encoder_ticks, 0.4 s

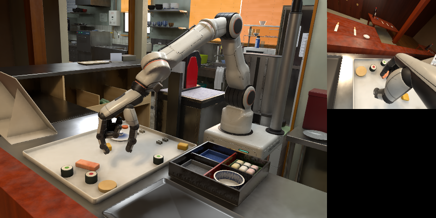R joints 7 22 94 -34 37 41, 742 -103 1025, 5 11 -99, 79 -62 -3, 30, tips 21 31 176, 21 103 178, 9 61 106, -14 57 94, -30 56 85. Torso joints 531. Base. Camera 1295 524 1407, -75 -60 -28, -64 77 5
2126,2300,3120,1662,2474,2515,30,21,31,176,21,103,178,9,61,106,-14,57,94,-30,56,85,531,0,0,2048

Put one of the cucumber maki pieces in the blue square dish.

2168,2452,2917,1611,2535,2581,30,21,31,176,21,102,178,9,62,105,-14,57,94,-30,56,85,531,0,0,2048
